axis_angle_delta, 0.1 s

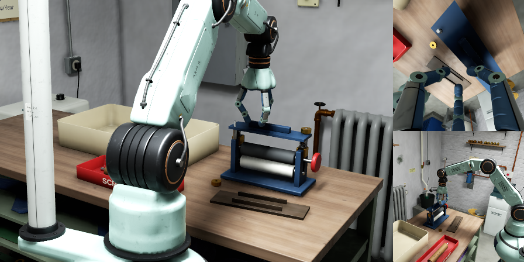R 587 -20 205, 0 0 -100, 20 -98 0, 37, tips 0 -27 147, 23 13 146, -23 14 147. Base. Camera -835 -469 638, 87 39 -30, 41 -91 0

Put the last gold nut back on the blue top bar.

position: -1.9 4.4 -1.3; rotation: 0.00 0.00 1.00 16.5; gripper: 3.7; thumb: 0.0 -0.1 0.0; index: 0.0 0.0 0.0; middle: 0.0 0.0 0.0
base: 0.0 0.0 0.0
